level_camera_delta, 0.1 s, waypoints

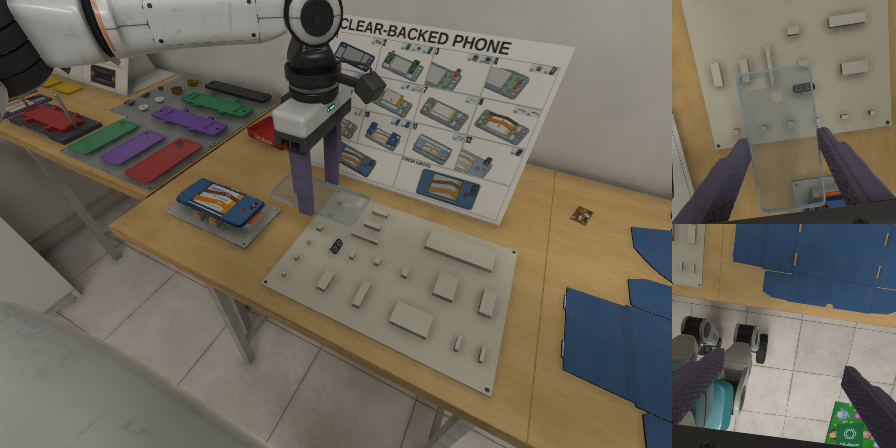R 367 87 -39, 0 100 0, 88 0 -47, 128. L -27 350 414, 1 100 0, -47 0 -88, 74. Base. Head 28 46. Camera 1287, 0 72 70, 100 0 0

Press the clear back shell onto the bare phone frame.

R500500500500500500500 L423500516500499501490 B500500500 E497499
